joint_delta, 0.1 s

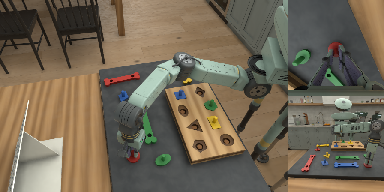R joints -8 107 -87 64 -76 99 -7, 693 413 40, 0 0 -100, 99 -16 0, 14. Torso joints 455. Base. Camera 555 789 822, 15 -64 -75, -98 -22 -1

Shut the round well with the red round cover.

R499510506495506510499494 B500500500
